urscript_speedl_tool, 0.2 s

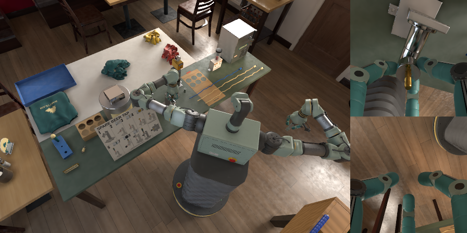R 792 1120 641, 0 100 0, -95 0 31, 31, tips 0 -24 147, 20 12 147, -20 12 146. L 15 1207 935, 1 100 0, 5 0 100, 27, tips 0 21 145, 13 -17 146, -21 -4 146. Base. Camera 1385, 2 85 53, 100 -3 0

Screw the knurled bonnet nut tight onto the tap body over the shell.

speedl(in_tool([0.000, -0.004, 0.001, 0.00, 0.00, 0.00]), a=5) # right
rq_move(200) # right
set_thumb([0.000, 0.000, 0.000]) # right
set_index([0.000, 0.000, 0.000]) # right
set_middle([0.000, 0.000, 0.000]) # right
speedl(in_tool([0.000, 0.003, -0.001, 0.01, 0.05, 2.01]), a=5) # left
rq_move(236) # left
set_thumb([0.000, 0.000, 0.000]) # left
set_index([0.009, 0.017, -0.002]) # left
set_middle([0.006, -0.015, -0.002]) # left
set_base([0.000, 0.000, 0.00])
